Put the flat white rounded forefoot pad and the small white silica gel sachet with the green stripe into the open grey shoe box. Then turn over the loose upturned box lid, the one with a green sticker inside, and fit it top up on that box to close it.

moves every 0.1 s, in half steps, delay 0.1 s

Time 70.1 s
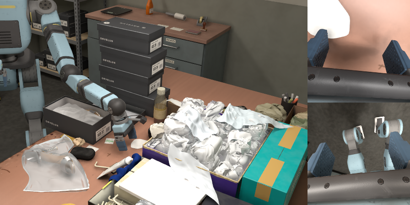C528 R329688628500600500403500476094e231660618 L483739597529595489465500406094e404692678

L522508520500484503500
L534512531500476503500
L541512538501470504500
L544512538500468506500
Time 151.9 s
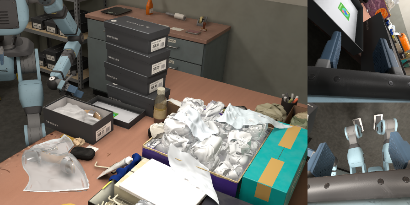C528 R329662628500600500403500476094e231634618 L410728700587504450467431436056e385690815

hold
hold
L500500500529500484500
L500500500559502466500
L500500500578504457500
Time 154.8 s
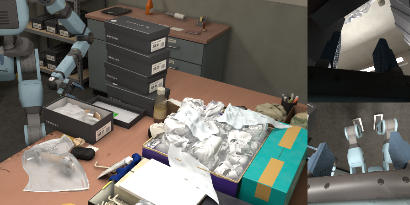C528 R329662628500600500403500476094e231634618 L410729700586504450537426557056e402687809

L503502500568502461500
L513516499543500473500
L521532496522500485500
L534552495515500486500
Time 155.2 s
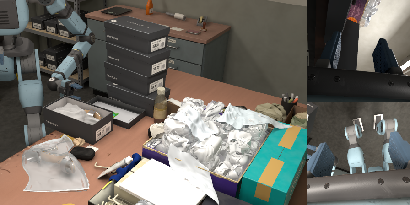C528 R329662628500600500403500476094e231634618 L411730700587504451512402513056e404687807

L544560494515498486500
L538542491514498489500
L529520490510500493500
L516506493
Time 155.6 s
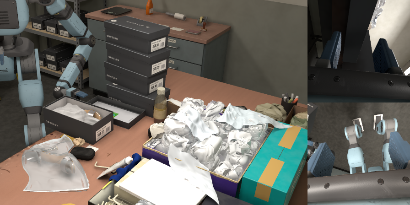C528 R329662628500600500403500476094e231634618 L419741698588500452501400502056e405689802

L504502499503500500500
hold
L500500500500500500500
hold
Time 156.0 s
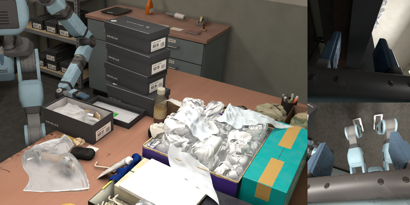C528 R329662628500600500403500476094e231634618 L421742697587501452500400499056e406689802

L506500497
L513500493
L516500491500502500500
L514500492
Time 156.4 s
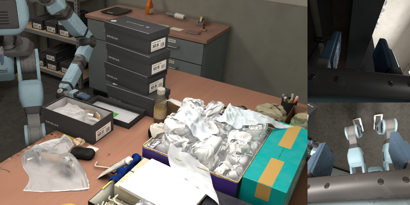C528 R329662628500600500403500476094e231634618 L422742696587500451500400499056e406689801

L509500495
hold
hold
L500500500500500500460
L500500500500500500460
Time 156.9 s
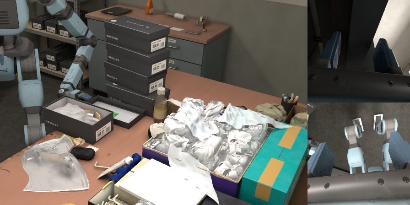C528 R329662628500600500403500476094e231634618 L424742695587500451500400499056e408689800

L500500500500500500460
L499500499500500500460
L500500500500500500466
L500500500
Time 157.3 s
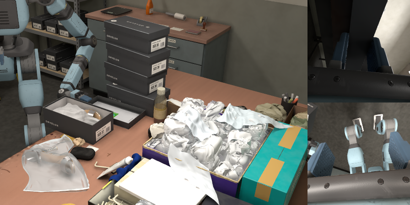C528 R329662628500600500403500476094e231634618 L424742695587500451500400499034e407689800

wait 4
L495490491
L491474484
L488448481493500504500
L489424483486500508500e518484508
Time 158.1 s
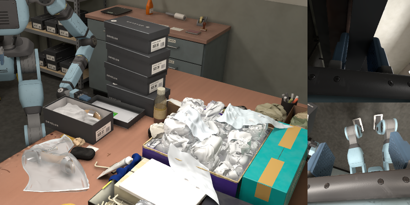C528 R329662628500600500403500476094e231634618 L423739694587501451500400499034e407689800

L493404490479500509500
L496396493474500511500
L484402483471500513500
L466414464468500516500
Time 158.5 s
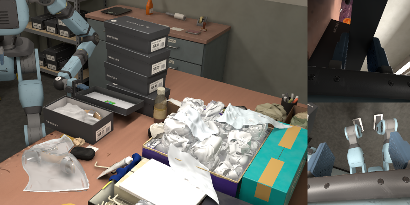C528 R329662628500600500403500476094e231634618 L421719691587501451509401514034e411685803

L445434445467500517500
L433452432468500516500
L429460427468500516500
L427460426470500517500
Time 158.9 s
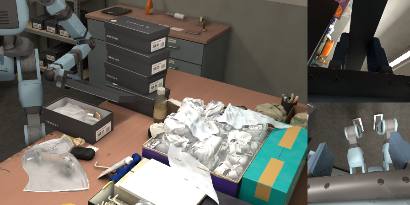C528 R329662628500600500403500476094e231634618 L410704680587501451522409536034e404693796

L427460426470500517500
L430462429471502516500
L444470443477502513500
L460478461478500512500
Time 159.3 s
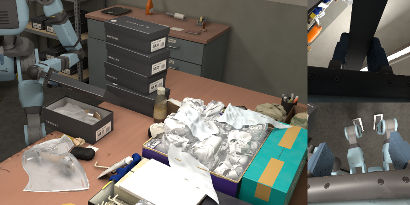C528 R329662628500600500403500476094e231634618 L394696664587502451533424556034e389705780

L479490478461500520500e480512475
L493498493441500531500e487504495
L500500500428500540500e484502507
L501500501421498544500
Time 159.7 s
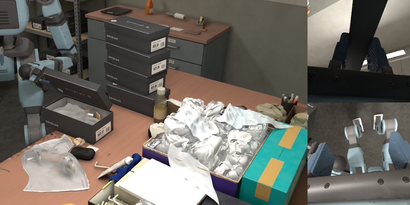C528 R329662628500600500403500476094e231634618 L389693658587502450544450575034e383708774

L500500500419498546500
L500500500418498544500
L500500500418498544500
L500500500419498546500
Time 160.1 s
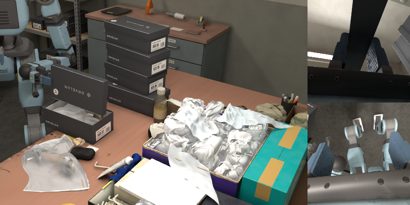C528 R329662628500600500403500476094e231634618 L389693658587502450549518585034e378709776

L499498501418500547500e489500505
L499498501419498546500
L501500501424498542500
L501502499432500536500
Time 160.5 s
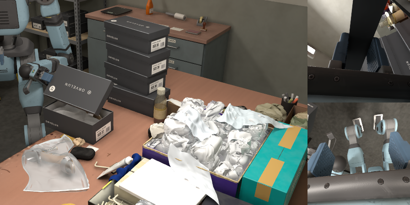C528 R329662628500600500403500476094e231634618 L389692658586502450530578555034e374709777

L500510500454500524500
L499522501474500513500
L500536500478500512500
L500548500474500516500
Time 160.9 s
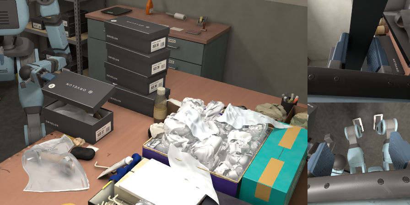C528 R329662628500600500403500476094e231634618 L389695658586501450512597522034e372709778

L500552500473500515500
L500552500476498512500
L500542500486498508500
L500526500
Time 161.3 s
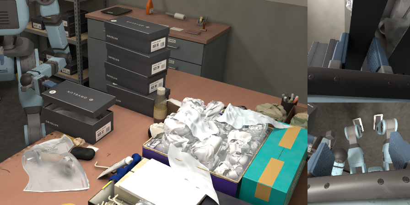C528 R329662628500600500403500476094e231634618 L389706658587500450501600503034e371709779

L500512500
hold
hold
hold
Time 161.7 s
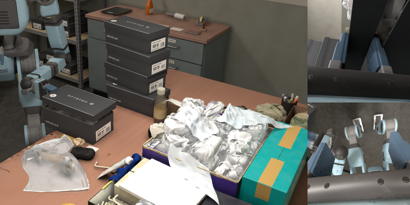C528 R329662628500600500403500476094e231634618 L389710658587501450499600501034e371709779

L500498497499500501500
L499500493497500503500
L500500494497498506500
L501502499497498508500
L501502501495500510500e501500501
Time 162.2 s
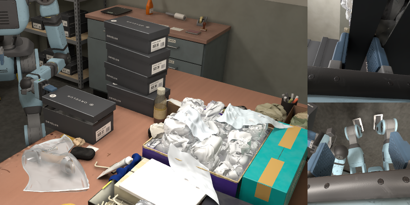C528 R329662628500600500403500476094e231634618 L389710657587503451497600500034e370710778

L499502501494500508500
L493502498494500505500
L489502497499500501500
L487502498501500499500
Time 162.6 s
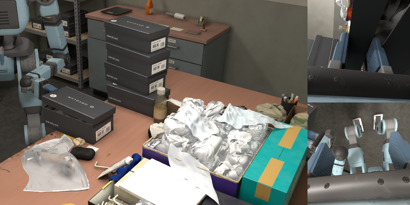C528 R329662628500600500403500476094e231634618 L388710657587507451490599496034e369710778

L490504498506500497500
L494506497509502497500
L497508497510502496500
L499512499507502496500
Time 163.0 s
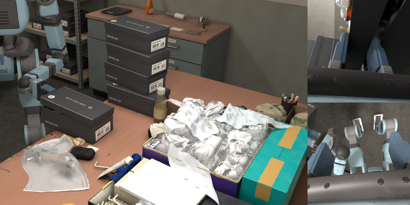C528 R329662628500600500403500476094e231634618 L386711657587507451492600500034e368710777

L497518500503502497500
L499524501499502496500
L499526501497502494500
L499524501497502494500
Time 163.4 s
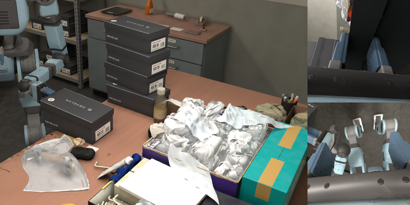C528 R329662628500600500403500476094e231634618 L386715657587505451495600503034e368710777

L500522503
L500522503497502497500
L500520500499500496500
L500516500500500497500
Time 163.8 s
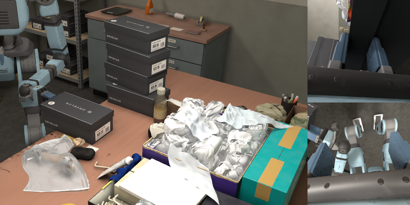C528 R329662628500600500403500476094e231634618 L386720657587501450499600501034e370710777

L500510500499500499500
hold
L500502500
hold
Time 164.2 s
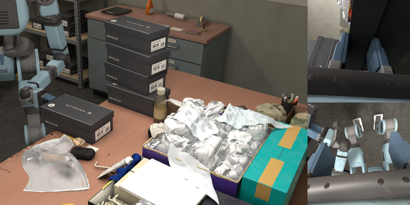C528 R329662628500600500403500476094e231634618 L386723657587499450501600500034e370710777

hold
L500500500500500500523
hold
hold
hold
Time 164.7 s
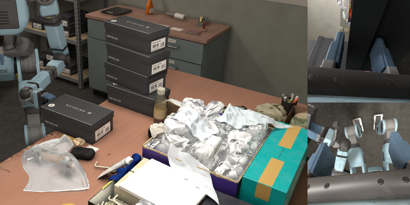C528 R329662628500600500403500476094e231634618 L386723657587499450501600500056e370710777

Le507500499
Le533498491
Le557496482
Le566494476
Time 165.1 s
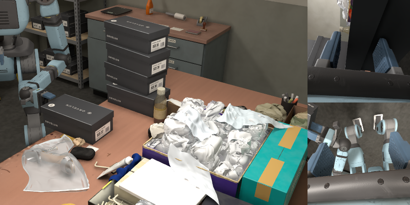C528 R329662628500600500403500476094e231634618 L386723657587499450501600500057e373710776

Le564492475
L499500501e554490476
L487500507e524494488
L473500515e494500505
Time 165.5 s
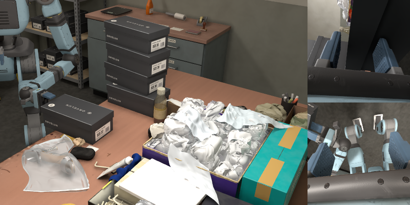C528 R329662628500600500403500476094e231634618 L386723657587499450501600500057e386708771

L454500527e476504515
L444500531e473504518
L455500526
L471500516
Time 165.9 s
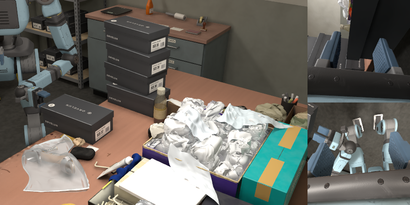C528 R329662628500600500403500476094e231634618 L377723663587499450501600500057e383708773

L487500507
hold
hold
hold
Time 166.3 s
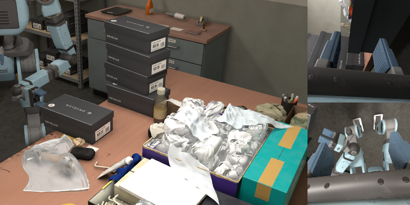C528 R329662628500600500403500476094e231634618 L373723665587499450501600500057e381709774

hold
hold
hold
hold
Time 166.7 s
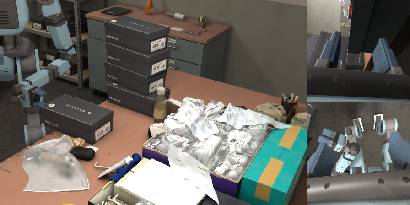C528 R329662628500600500403500476094e231634618 L373723665587499450501600500057e381709774

hold
hold
hold
hold
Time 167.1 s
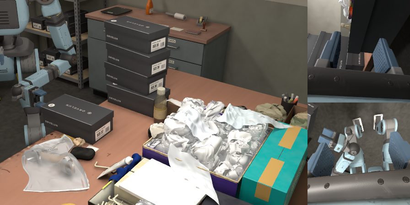C528 R329662628500600500403500476094e231634618 L373723665587499450501600500057e381709774

done
